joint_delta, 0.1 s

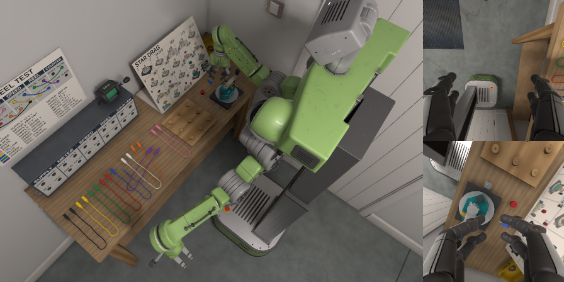R joints -1 -1 48 69 112 158 84, 516 -185 150, 0 1 -100, 88 47 1, 25, tips 18 -22 146, 18 20 146, -18 21 145, -18 -21 146. L joints 80 -20 64 72 111 159 -149, 150 567 152, 1 -1 -100, 100 0 1, 126, tips 18 74 147, 18 -74 147, -18 -74 147, -18 74 147. Torso joints 787. Base. Camera -26 639 1309, 26 -39 -88, -79 -62 4

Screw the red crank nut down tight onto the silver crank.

R470608381460615359402506t500498501i500504501m500502501r500497501 L501499501500500500499500 B500500500
